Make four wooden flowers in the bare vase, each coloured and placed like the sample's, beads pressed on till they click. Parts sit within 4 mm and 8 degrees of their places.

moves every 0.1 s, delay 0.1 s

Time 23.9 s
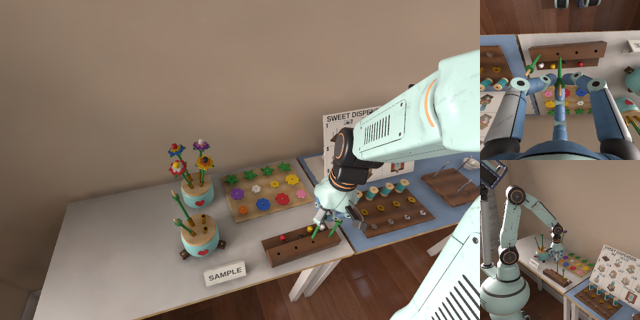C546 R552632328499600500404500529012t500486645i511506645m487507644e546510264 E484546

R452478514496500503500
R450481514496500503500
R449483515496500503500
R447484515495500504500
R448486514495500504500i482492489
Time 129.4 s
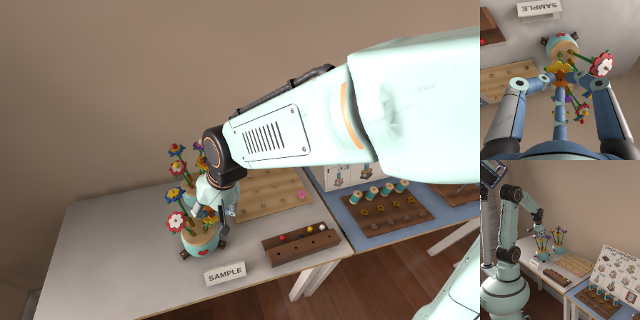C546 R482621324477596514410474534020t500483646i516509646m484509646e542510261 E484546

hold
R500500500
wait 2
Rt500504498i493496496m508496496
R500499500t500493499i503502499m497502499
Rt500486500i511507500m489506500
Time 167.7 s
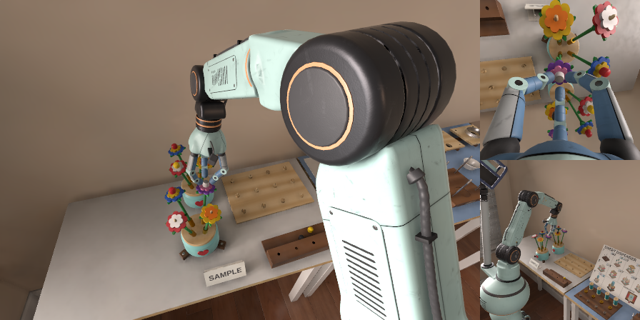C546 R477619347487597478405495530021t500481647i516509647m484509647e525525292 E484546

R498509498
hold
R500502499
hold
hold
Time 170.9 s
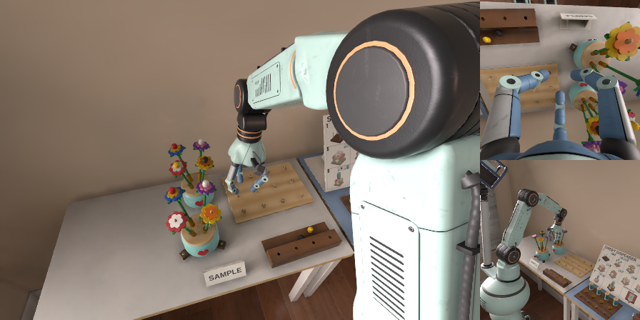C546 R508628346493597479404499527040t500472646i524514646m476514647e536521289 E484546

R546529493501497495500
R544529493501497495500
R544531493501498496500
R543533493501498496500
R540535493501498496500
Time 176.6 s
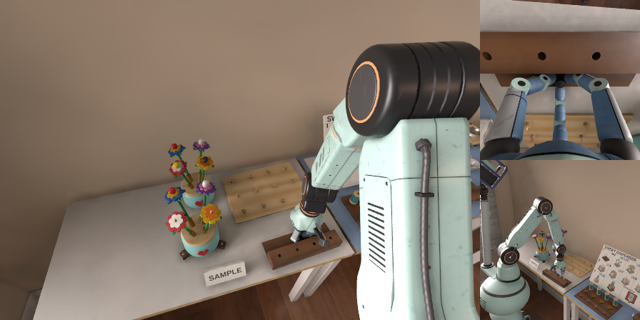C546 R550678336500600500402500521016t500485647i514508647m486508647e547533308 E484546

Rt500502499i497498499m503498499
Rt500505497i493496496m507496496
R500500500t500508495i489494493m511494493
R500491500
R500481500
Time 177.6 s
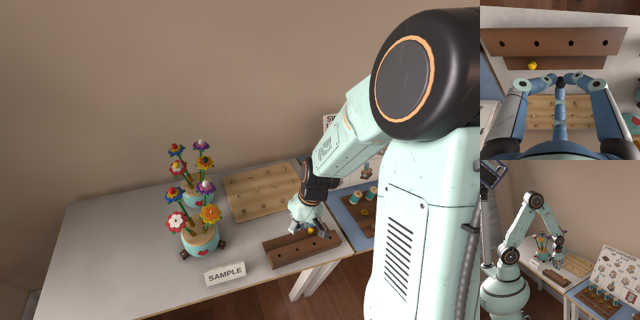C546 R544660335498600502403498522012t500486646i513508646m487507646e545522293 E484546

R465462493502501504500
R464463492502501505500
R462463492502502505500
R461464492502502505500
R462465493502501506500
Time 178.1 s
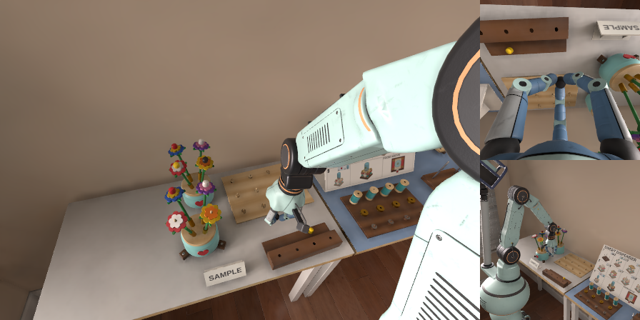C546 R524639331491599507404489525012t500486646i513508646m487507646e543512272 E484546

R461466493502501506500
R460466492502502506500
R459467492502502506500
R458468492502501505500
R456470493502501505500
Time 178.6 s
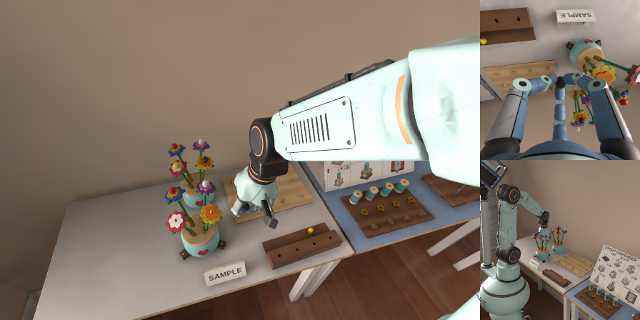C546 R502620326482598512406479527012t500486646i513508646m487507646e546509257 E484546

R457474494501501504500
R466490497500500503500
R476504500
R488507501i491494495
R497503500500500501500
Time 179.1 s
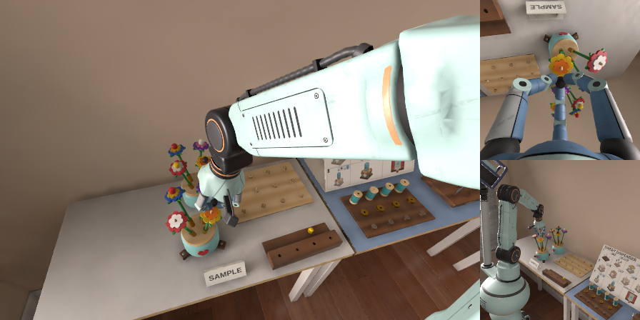C546 R484614324478597514407475527012t500486646i513508646m487507646e545509256 E484546

hold
hold
R499509499500500498500
R497517498500500497500
R497516499500500497500
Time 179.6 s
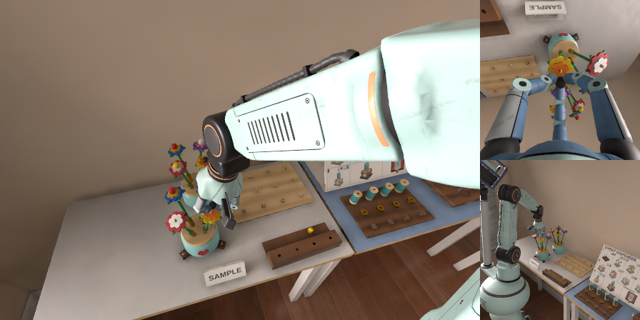C546 R484616324479597514407476527012t500486646i513507646m488507646e544509258 E484546

R498511501
R498508501
R498507501
hold
R500501500
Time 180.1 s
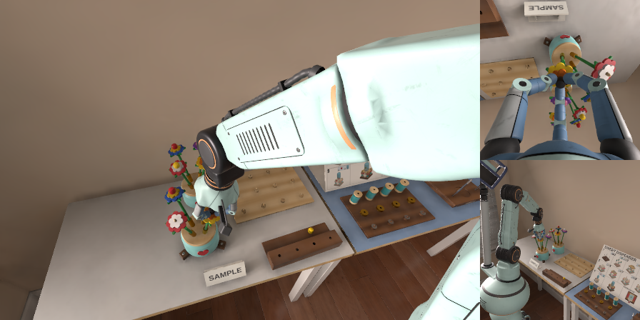C546 R483622324481597514406478527012t500486646i513507646m488507646e541510262 E484546

hold
R500500500
Rt500506497i493495496m507497496
Rt500502499i498498499m503499499
R500499500t500499500i501501500m499500500
Rt500497500i503502500m497501500
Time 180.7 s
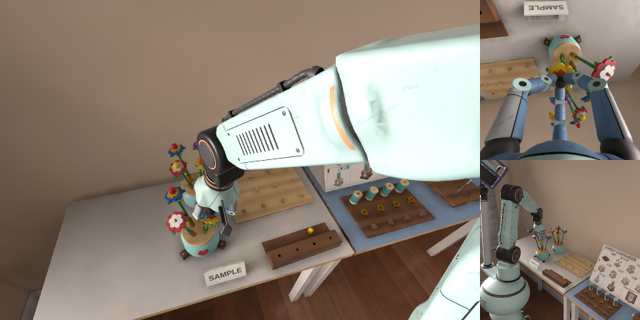C546 R483622324481597514406478527013t500486646i513507646m487507646e541510262 E484546

Rt500495500i504503500m496502500
Rt500493500i505503500m495503500
Rt500495500i503502500
hold
hold
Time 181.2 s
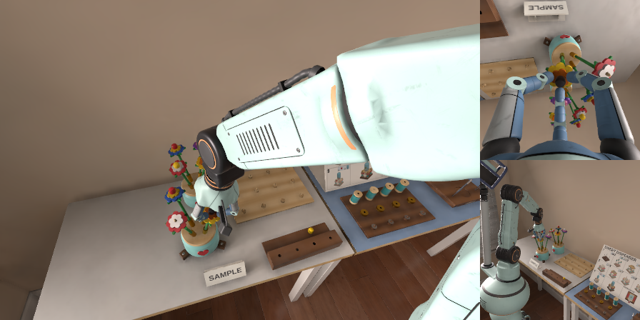C546 R483622324481597514406478527026t500479646i518511646m482510646e541510262 E484546

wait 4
R501498500
R501496499
R502492498500500502500
R502489498500500504500
R502492499501500504500
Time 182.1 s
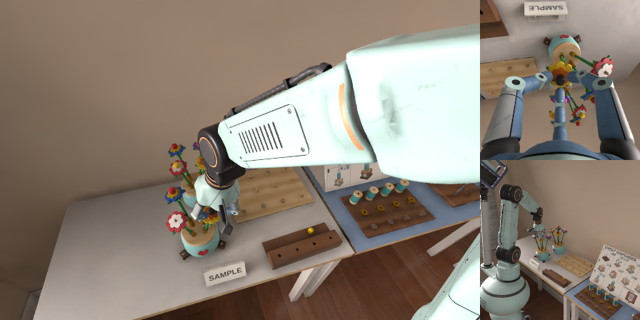C546 R483620324480597514407477527027t500478646i518511646m481511646e542510260 E484546

hold
hold
hold
R500500500499500499500t500504500i497498500m503498500
R500500499
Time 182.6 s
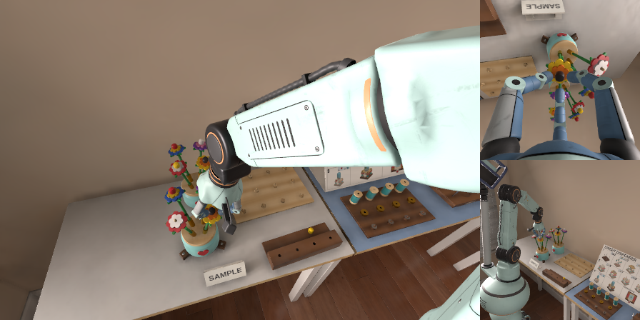C546 R483618323476596515408473527027t500478646i518511646m481511646e544509258 E484546

R499501499499501500500t500504500m503498500
Rt500504500i497498500m504498500
Rt500504500i497498500
Rt500504500i497498500m504498500
Rt500504500i496498500m504498500
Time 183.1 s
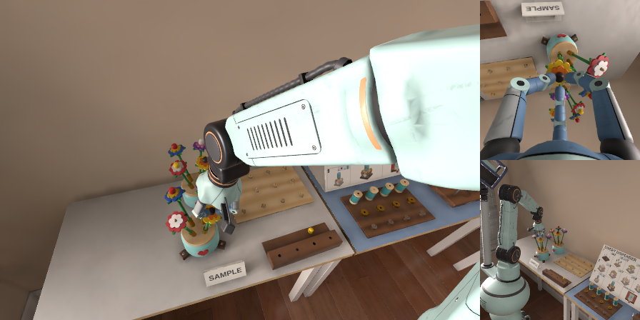C546 R483618323477596514408474528016t500485646i514508646m486508646e543509259 E484546

Rt500504500m504498500
Rt500504500i496498500m504498500
Rt500504500i496498500m504498500
R500503501t500504500i496498500m504498500
R499506501t500504500i496498500m504498500
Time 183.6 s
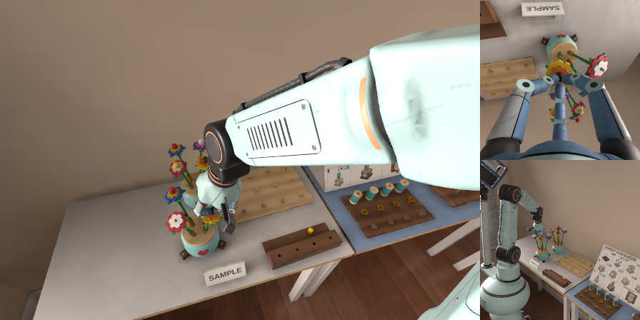C546 R483618323477596514408474528005t500490646i510506646m491505646e543509259 E484546

R498508501t500504500i496498500m504498500
R498509501t500503498i495497497m505497497
R498509501t500512493i484490489m516490489
Rt500520486i474485478m526485478
Rt500523484i471484475m529483475
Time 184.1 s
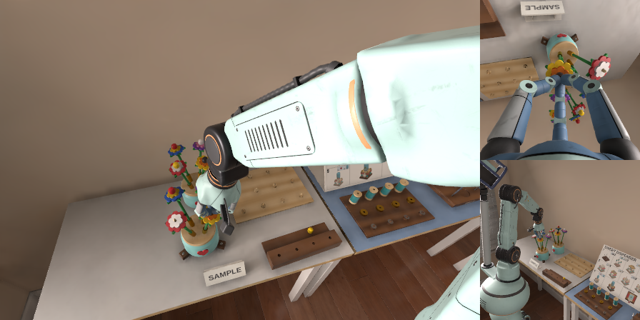C546 R483620324477596514408473528001t500492646i508505647m492504647e542510260 E484546

hold
Rt500522485i472484476m529484476
R500501500t500515490i479488484m521488484
R501496499t500500497i495497495m505497495
R501495499t500490501i507504500m493504500
Rt500487502i510506502m490506502
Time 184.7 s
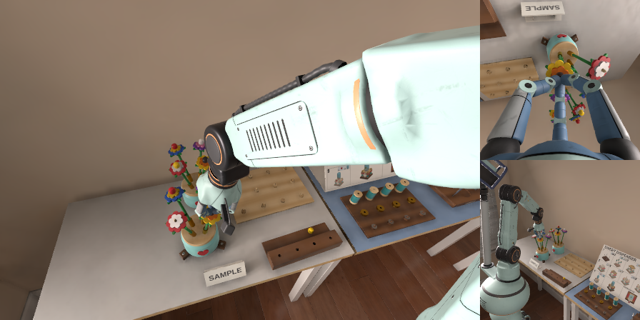C546 R483619323477596514408474528000t500494645i506504645m494504645e543509259 E484546

Ri509506502m491506502
R499501501
R499504501
R498507501
R498509501
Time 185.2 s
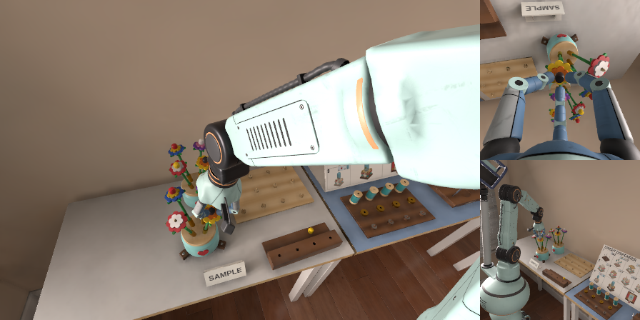C546 R483619324477596514408474528021t500481647i516509646m484509647e542510260 E484546

R497508501
R498505501
hold
hold
hold
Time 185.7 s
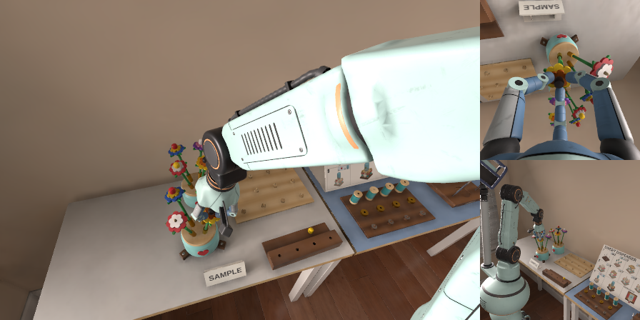C546 R482622324477596514408474528022t500481647i516510646m484510647e541510262 E484546

R501500500500499500500t500505500i496498500m504497500
hold
Rt500505500i496498500m504497500
R500499500t500503500i496497500
R500498500t500503498i497498498m504498498
R501497500t500506497i493496496m508495496
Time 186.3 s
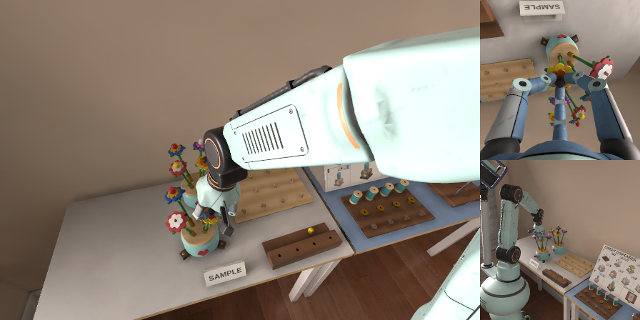C546 R482622324477596513407474527015t500485647i514508647m486508647e541510261 E484546

R501497500t500509495i489494493m513493493
Rt500508496i491495495m510494494
hold
Rt500507497m509495495
hold
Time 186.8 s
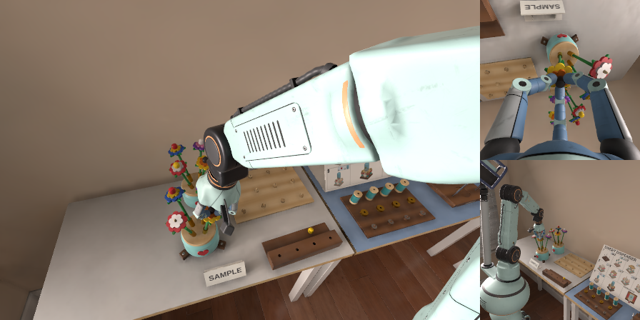C546 R483621324477596513407474527013t500486646i513508646m487507646e542510261 E484546

R500501499t500505498i493496497m507496497
R500503500t500502499i498499499m502499499
R500504500t500499500i501501500m499501500
R499503500t500497500i503502500m497502500
Rt500495500i504502500m496502500
R500500500t500486500i511506500m489507500
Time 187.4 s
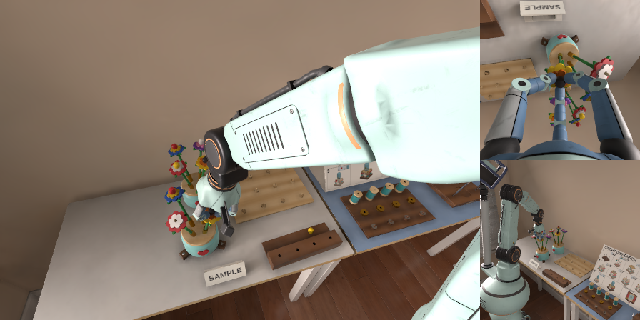C546 R482622324477596513407474527017t500484646i515509646m485508646e541510262 E484546

R501497500t500489500i509505500m489506500
R505490499m493504500
R512484498500500499500
R527493500500499498500
R541507503499499498500
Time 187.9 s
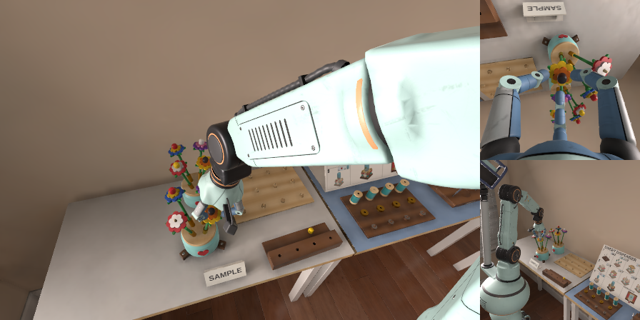C546 R485618323477596514407474527040t500472646i524514646m476514647e544509258 E484546

R547517506498499497500
R547521507498499496500
R545523507498499495500
R544524507498499495500
R544525508498499495500
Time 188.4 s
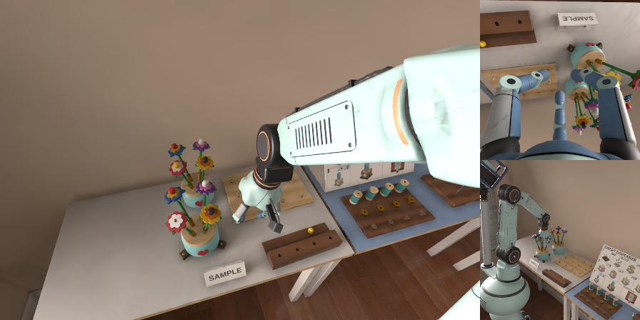C546 R509626326482598510406480526040t500472646i524514646m476514647e545509258 E484546

R543526507498499494500
R543527508498499494500
R543528509498498494500
R542528509498498495500
R541529510498499495500
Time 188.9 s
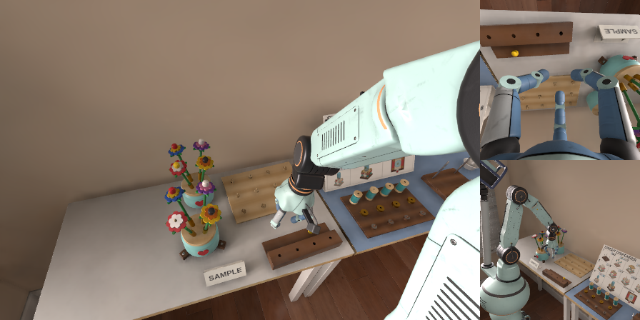C546 R533641330490599505403489524040t500472646i524514646m476514647e544512271 E484546

R540530510498499495500
R540531511498499495500
R537533513498499495500
R533534514499499496500
R522531512500499497500
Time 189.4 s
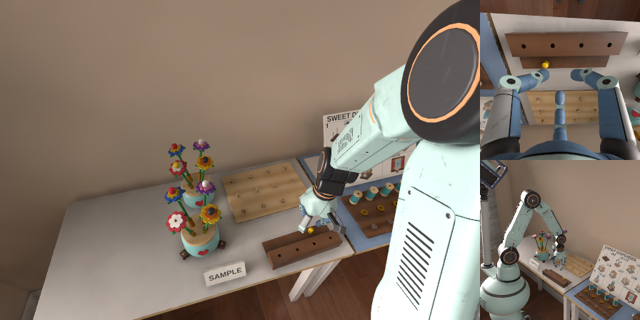C546 R554657335497600501402497522040t500472646i524514646m476514647e549520290 E484546

R510525508
R502515505
R500506502
R500501500
hold
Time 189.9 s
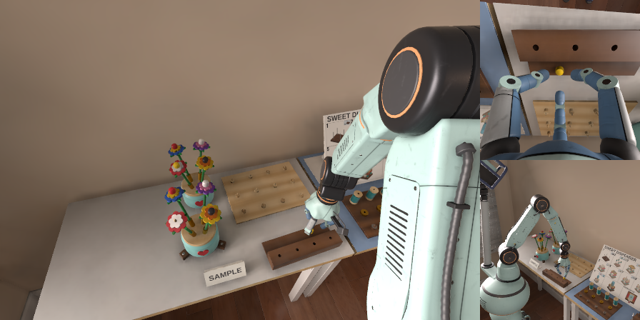C546 R560668339500600500402500521040t500472646i524514646m476514647e552528301 E484546

R500501500t500505500i496498500m504498500
R500507500
R500514500500499500500t500505500i496498500m504498500
R500518500t500505500i496497500m504498500
R501518500t500505500i496497500m504498500
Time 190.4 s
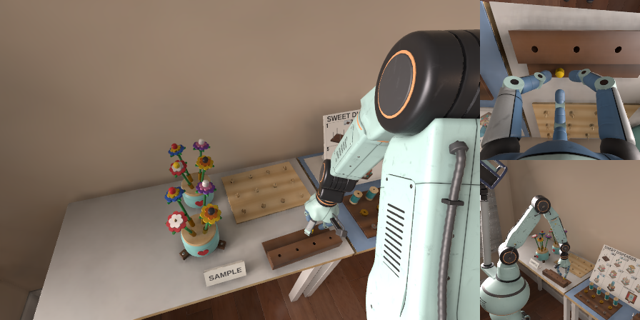C546 R561671339500600500402500521032t500477646i521512646m479512647e553530303 E484546

R500515500t500505500m504498500
R500511500t500505500i496498500m504497500
R500506500t500505500i496498500m504497500
Rt500505500i496498500m504497500
Rt500505500i496497500m501500500
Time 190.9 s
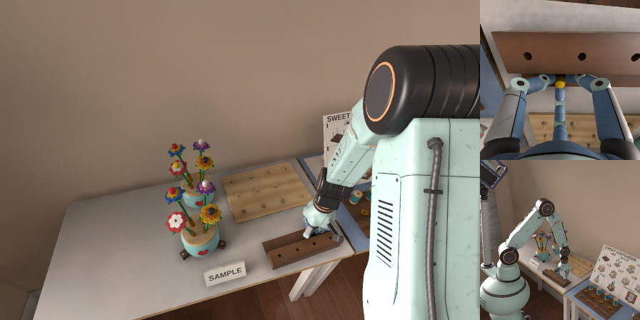C546 R561678339500600500402500520019t500484647i515509646m484509647e553534308 E484546

Rt500505500i496497500
Rt500502499i497498499m505497498
R500499500t500504497i493495496m510494495
R500491500t500507495i489493493m514492493
R500481500t500505497i493496496m509495496
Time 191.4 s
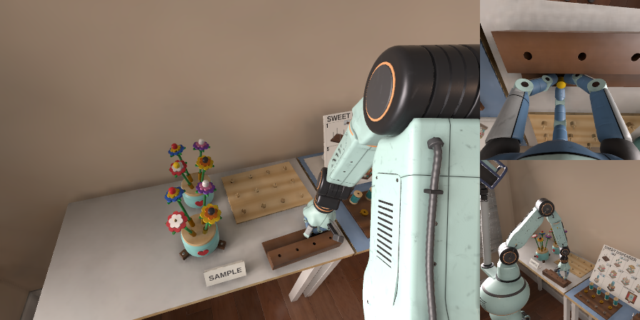C546 R561678339500600500402500520014t500487647i513508647m486508647e553534308 E484546

R498469499m507496496
R494461497501500500500m507496497
R485457495502500499500i492497496
R475456494502501499500t500506497i491496495m509495496
R468459491501501499500t500507497i490495495m510495495
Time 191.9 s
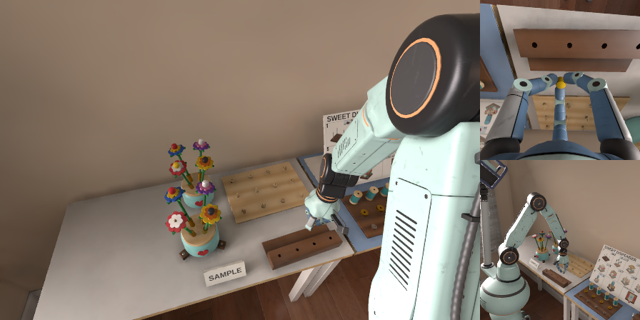C546 R557660338500600503402500520013t500487646i513507646m486508647e550522293 E484546

R464462490502501499500i490495494m511494494
R461465490502501499500
R458467489502501499500
R456469489503501499500
R455470489503501499500
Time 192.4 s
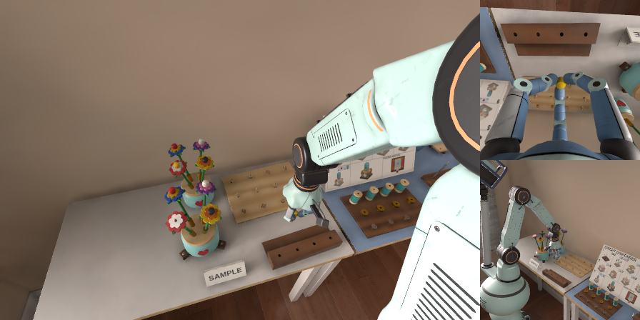C546 R537640333504600507403502522012t500487646i513507646m486507646e544512271 E484546

R454472489503502499500
R452474489503502499500
R451475488503501499500
R451476488503501499500
R451478488503501499500
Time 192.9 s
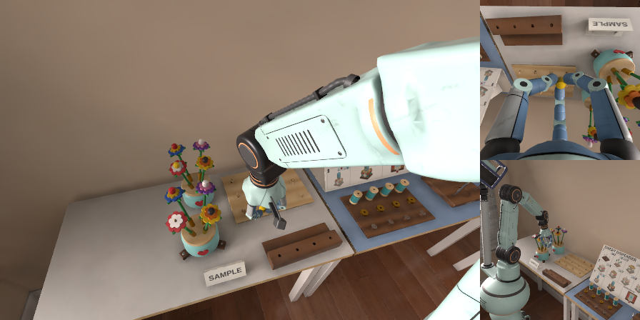C546 R512624327507599514403504525012t500487646i513507646m486507646e544509259 E484546

R450480488503501499500
R449481488502501499500
R449482489502501499500
R448484489502501499500
R448487489503501499500
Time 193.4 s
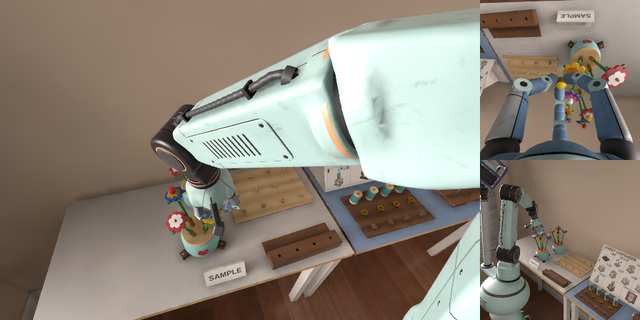C546 R483612320511597520404505528012t500487646i513507646m486507646e536511262 E484546

R446492489
R450499491502501500500
R466510497
R483519501
R495515502i492497497m509496496
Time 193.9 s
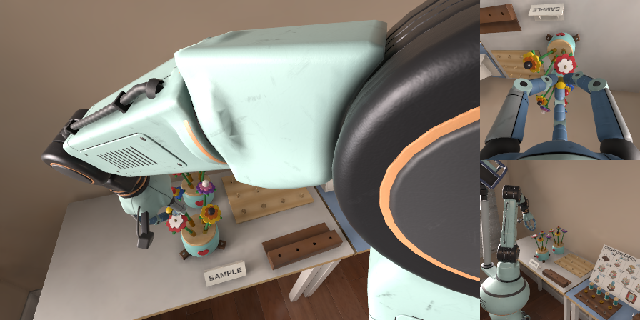C546 R460610316513596523405506530012t500487646i513507646m486507646e523515267 E484546

Rt500505498i494498498m507498497
hold
Ri493497497m507497497
R501502501
R503509501501499502500
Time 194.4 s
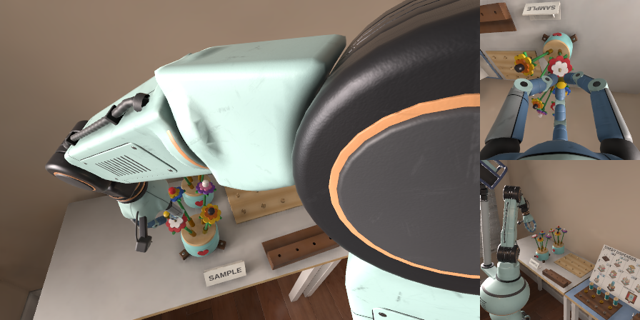C546 R458614317513596523405505530013t500488646i513508646m487508646e521516268 E484546

R505515501501499503500
R504514501
R502511502501500501500
R501509502
R501507502
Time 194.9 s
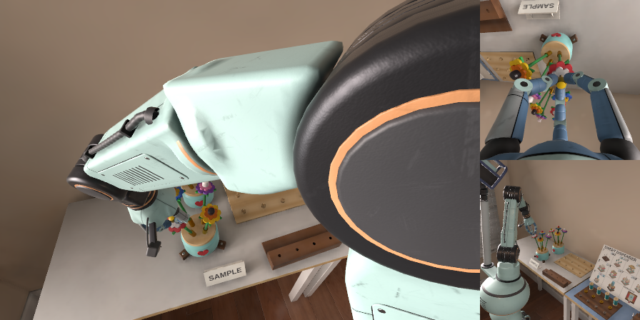C546 R460620317510596525404502529013t500488646i513508646m487508646e521516268 E484546

R501504501
hold
hold
Rt500503498i494497497m505497497
Rt500501499i498499499m502499499
R500499500t500499500i501501500m499501500
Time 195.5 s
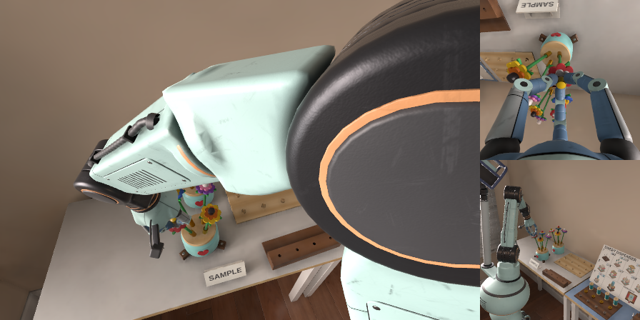C546 R460622318510596525404502529013t500487646i513508646m486508646e520516269 E484546

Rt500497500i503502500m497502500
Rt500495500i504503500m496503500
Rt500492500i506503500m495503500
R499498499i503502500m497502500
R499496499
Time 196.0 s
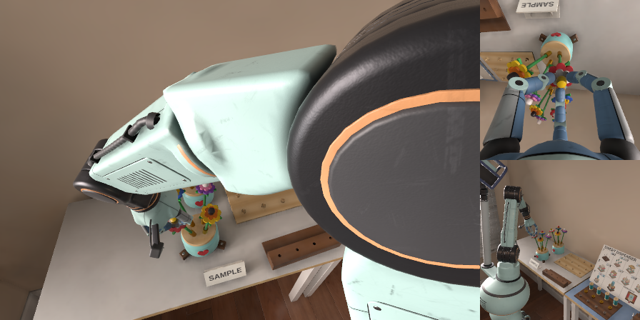C546 R460622318510596525404502529025t500481646i518511646m482511647e521516269 E484546

R498492498499500498500
R497489498499500497500
R497493499499500498500
hold
R500500500
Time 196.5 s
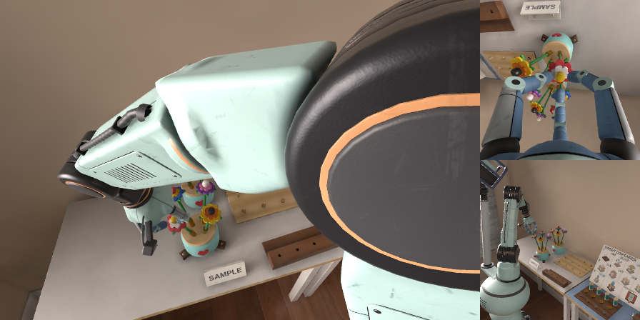C546 R459618317512596524404505529028t500478646i519511646m481511647e520516268 E484546

hold
Rt500504500i496497500m504497500
hold
R500500500500501499500m504497500
Rt500504500i496497500m504497500
R499500499500500500500t500504500i496498500m504498500
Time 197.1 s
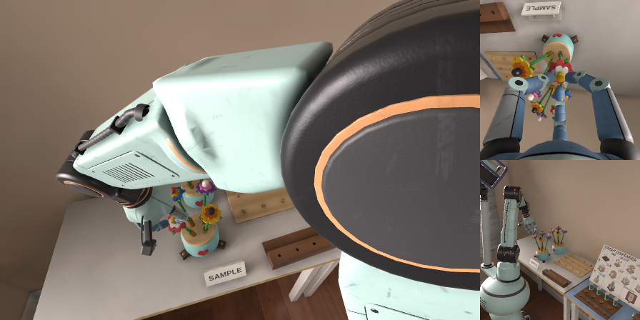C546 R459618317513596524405506530019t500482646i515509646m485509647e520516269 E484546

Ri496498500m504498500
Rt500504501i496498500m505498500
Rt500504501i496498500m505497500
Rt500504500i496497500m505497500
Rt500506500i495497500m505497500
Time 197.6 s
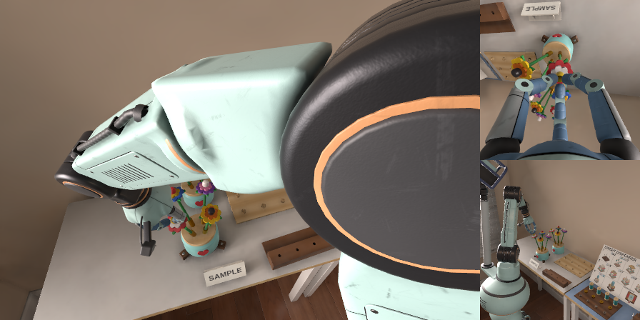C546 R459618317513596524405506530007t500488647i510506647m491505647e520516269 E484546

Rt500506500i495497500m505497500
R501503501t500505500i495497500
R501506502t500504498i495497497m506497497
R501508502t500506497i493496496m507496496
R502510502t500508496i490495494m510494494
